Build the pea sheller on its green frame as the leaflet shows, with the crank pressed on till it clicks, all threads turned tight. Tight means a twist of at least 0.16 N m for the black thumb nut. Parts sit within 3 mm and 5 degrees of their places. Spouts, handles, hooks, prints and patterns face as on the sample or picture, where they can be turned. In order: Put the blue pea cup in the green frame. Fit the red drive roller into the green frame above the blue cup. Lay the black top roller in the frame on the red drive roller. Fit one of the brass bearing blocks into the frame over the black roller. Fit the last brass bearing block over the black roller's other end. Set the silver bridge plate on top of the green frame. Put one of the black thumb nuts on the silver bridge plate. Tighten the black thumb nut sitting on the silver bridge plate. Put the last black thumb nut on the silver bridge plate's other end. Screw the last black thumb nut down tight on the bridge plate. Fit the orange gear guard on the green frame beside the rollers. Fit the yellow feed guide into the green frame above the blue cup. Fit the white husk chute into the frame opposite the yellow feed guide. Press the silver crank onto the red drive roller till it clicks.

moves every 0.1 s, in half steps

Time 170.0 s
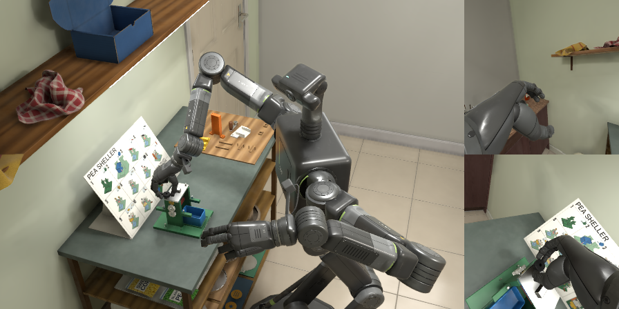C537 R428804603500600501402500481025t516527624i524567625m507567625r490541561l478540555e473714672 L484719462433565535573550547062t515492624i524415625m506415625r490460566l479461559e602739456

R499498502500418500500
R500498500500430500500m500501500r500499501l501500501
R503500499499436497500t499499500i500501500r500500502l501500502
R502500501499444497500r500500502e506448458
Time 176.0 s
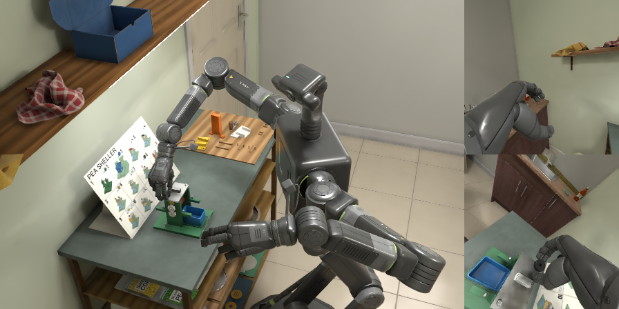C537 R428804604500600501474501404027t515526625i524568625m506568625r490540566l479539559e476726684 L484719462433565535573550547062t515492624i524415625m506415625r490460566l479461559e602739456

R497498501500432500500t500504500i500496500m500496500e473492461
R498498499498442499500t500510498i500496499m500496499r500500499l500500499e475488460
R498500499498466499500t500502500i500499500m500499500r499500500l501500500
R500500500500500500500t500504499i500498500m500498500e499482489
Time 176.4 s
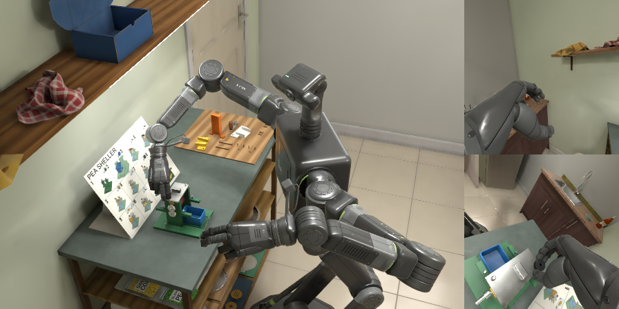C537 R428804604500600500511500401021t516529624i524565625m506565625r490540565l479539559e471725677 L483719462433565535573550547062t515492624i524415625m506415625r490460566l479461559e602739456

R500500500502538501500t500513496i499494499m500494498r500500498l500501498e514466503
R500498500502574501500t501522492i499489497m500490496r500500497l500500497
R500498500499582502500i499491497e525420483
R500498500497558501500t502518495r500500497l501501498
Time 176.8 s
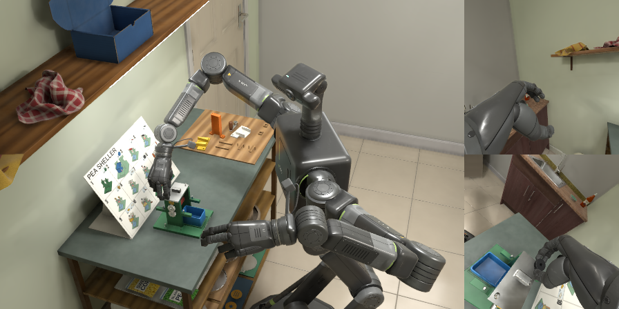C537 R428805604500600501479501402017t515531623i524563625m507564625r490540563l479539557e475715676 L484719462433565535573550547062t515492624i524415625m506415625r490460566l479461559e602739456

R498498499499532502500t502516495i498494498m499492497r500500497l501501498
R498498499500522500500t502513496i499495499m499493498l501501498
R497498501500520500500t502511497i499497499m499495498r500500497l500500498
R497498501500518500500t502509498m500496499l500500498
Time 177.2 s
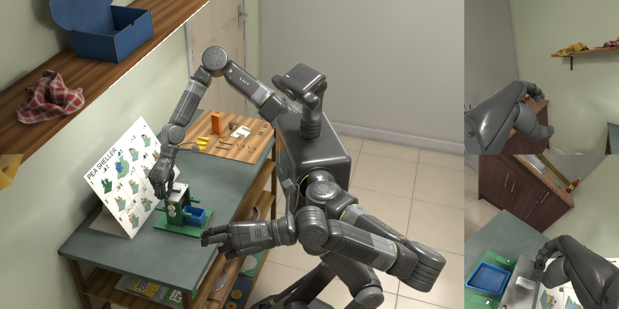C537 R428804603500600500456500410018t515531624i524563625m506564625r490540560l479540555e476707672 L484719462433565535573550547062t515492624i524415625m506415625r490460566l479461559e602739456

R497498501500518500500t502507498i499498499m500497499r500501497l500500498
R497500503502518501500t501507499l500501498e503478478
R497500503500518500500t501506499e504488489
R499500502500518500500t501507498r500501499l500501499e503494497
